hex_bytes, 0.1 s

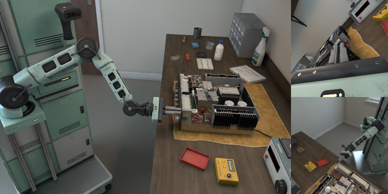R 165 680 858, 100 0 -9, -8 56 -82, 5. Camera 1603, 1 57 82, 100 -2 0

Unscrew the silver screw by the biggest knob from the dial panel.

8018008007FA7F17FCFF1
